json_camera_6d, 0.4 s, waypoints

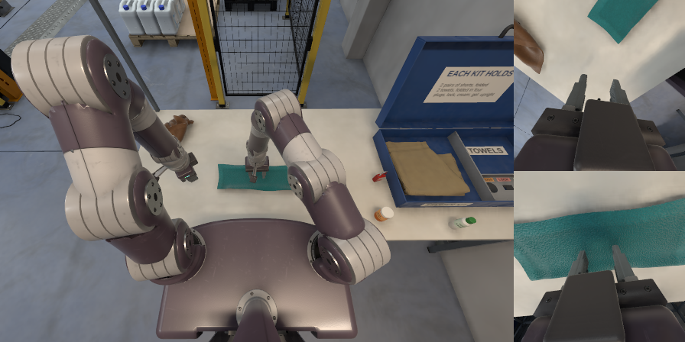R 1 17 924, 0 47 88, 100 -3 1, 47. L -238 5 734, -4 26 96, 49 84 -21, 45. Base. Head 0 62. Camera 1666, 0 -47 -88
{"right": {"position": [0.001, 0.017, 0.924], "rotation": [-0.031, -0.882, 0.471, 1.000, -0.030, 0.011], "gripper": 0.047}, "left": {"position": [-0.238, 0.005, 0.734], "rotation": [0.869, -0.468, 0.164, 0.494, 0.843, -0.212], "gripper": 0.045}, "base": [0.000, 0.000, 0.000], "head": [-0.001, 1.084]}

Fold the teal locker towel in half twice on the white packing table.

{"right": {"position": [0.001, 0.023, 0.942], "rotation": [-0.028, -0.883, 0.469, 1.000, -0.026, 0.011], "gripper": 0.047}, "left": {"position": [-0.239, 0.005, 0.735], "rotation": [0.874, -0.460, 0.155, 0.484, 0.851, -0.205], "gripper": 0.045}, "base": [0.000, 0.000, 0.000], "head": [-0.002, 1.084]}
